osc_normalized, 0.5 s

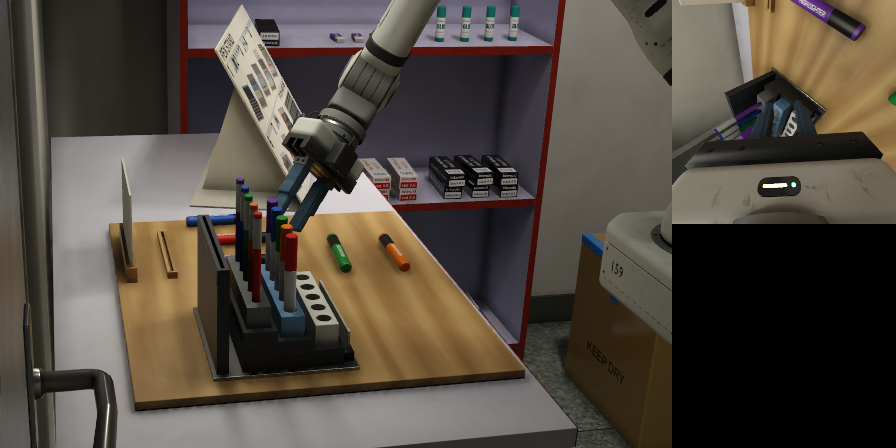R 552 -240 120, 58 42 -70, -67 -24 -70, 30. Base. Camera 865 1089 630, -26 -90 -36, -97 26 4

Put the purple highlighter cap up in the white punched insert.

[0.017, -0.196, -0.103, -0.418, 0.022, 0.385, 0.46, 0.000, 0.000, 0.000]
